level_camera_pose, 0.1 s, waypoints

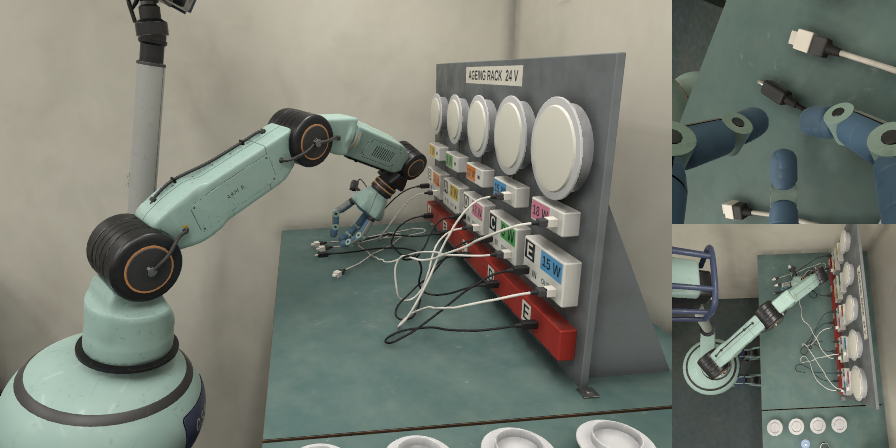R -3 403 1231, -66 75 -3, 75 66 4, 23, tips 0 -20 146, 17 10 146, -17 10 146. Base. Camera 1252, -1 29 96, 100 4 0
R499601558434575497575566504023t500500500i500500500m500500500 B500500500

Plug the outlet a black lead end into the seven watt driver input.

R499600558434575498575566503023 B500499500
